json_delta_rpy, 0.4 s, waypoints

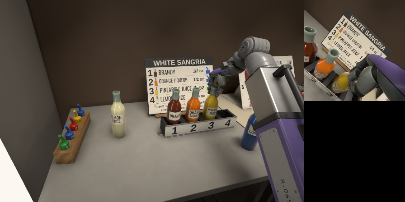R 629 126 182, 0 0 -100, 91 42 0, 20, tips 15 30 122, 24 65 123, 6 65 123, -8 29 64, -17 31 56. Base. Camera -30 328 466, 88 9 -46, 11 -99 3

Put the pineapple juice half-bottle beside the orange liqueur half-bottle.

{"arm": {"position": {"x": -0.4, "y": 0.2, "z": -3.0}, "rotation": {"roll": -0.1, "pitch": 0.2, "yaw": 0.0}, "grip": 0.26, "thumb": {"thumb_x": 0.0, "thumb_y": -2.3, "thumb_z": -0.3}, "index": {"index_x": 0.1, "index_y": 2.3, "index_z": 0.1}, "middle": {"middle_x": -0.1, "middle_y": 1.9, "middle_z": 0.2}, "ring": {"ring_x": -0.1, "ring_y": 0.0, "ring_z": -0.1}, "little": {"little_x": 0.6, "little_y": 0.0, "little_z": 0.7}}}
